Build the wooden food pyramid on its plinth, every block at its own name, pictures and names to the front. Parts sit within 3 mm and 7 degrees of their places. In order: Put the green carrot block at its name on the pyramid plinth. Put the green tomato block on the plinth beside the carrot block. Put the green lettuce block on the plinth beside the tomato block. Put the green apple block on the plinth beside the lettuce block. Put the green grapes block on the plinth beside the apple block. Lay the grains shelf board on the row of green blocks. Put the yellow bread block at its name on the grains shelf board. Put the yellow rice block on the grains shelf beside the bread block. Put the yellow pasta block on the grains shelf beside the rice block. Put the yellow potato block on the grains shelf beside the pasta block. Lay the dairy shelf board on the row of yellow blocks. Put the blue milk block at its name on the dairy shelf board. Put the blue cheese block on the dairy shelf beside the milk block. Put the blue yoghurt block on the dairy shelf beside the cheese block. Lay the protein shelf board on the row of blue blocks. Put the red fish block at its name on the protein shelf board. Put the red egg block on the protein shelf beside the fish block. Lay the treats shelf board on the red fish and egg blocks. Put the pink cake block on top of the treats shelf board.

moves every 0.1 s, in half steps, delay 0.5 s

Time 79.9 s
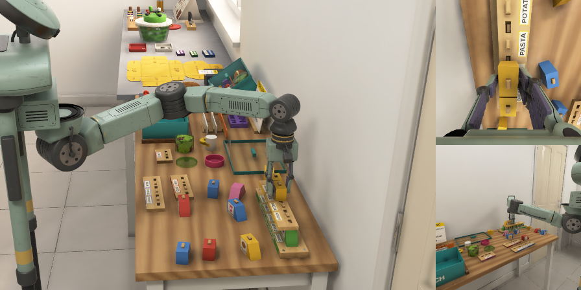C524 R550711650500600500401500487043e469660690

R501444510500486500500
R499444525500466500500
R497462543500444500500
R499484556500428500500
R500494558500422500500
R500498558500422500500
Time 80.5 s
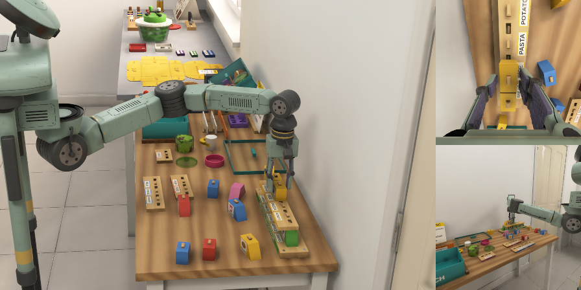C524 R550706651500600500401500486043e469658689

R500500558500422500500
R498502557500422500500
R498502557500422500500
R500502558500422500500
R500502558500420500500
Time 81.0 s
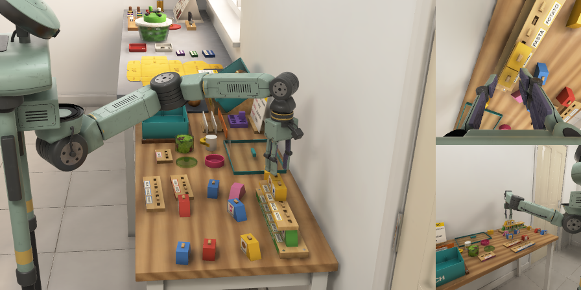C524 R550698662500600500420500439043e466653691

R499504556500422500500
R498506557500422500500
R500510558500422500500
R499514560500422500500
R498518557500422500500
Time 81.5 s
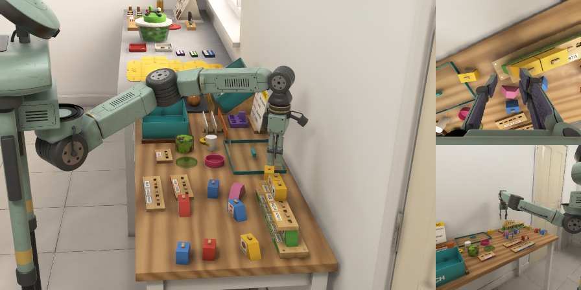C524 R549698677500600500480500402043e462652696

R498520557500422500500
R500524558500422500500
R501528557500424500500
R500534554502426501500
R498542550502432501500
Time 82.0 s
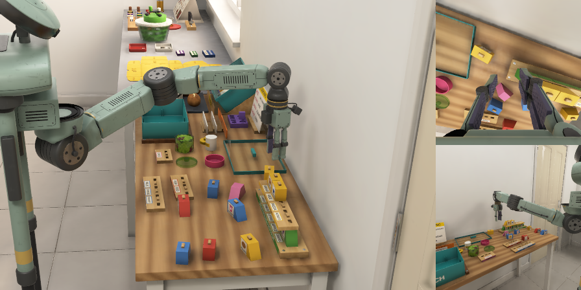C524 R549700692500600500549500413043e460652698

R499544537500450500500
R499538521500470500500
R500524507
R502510501501498498500
hold
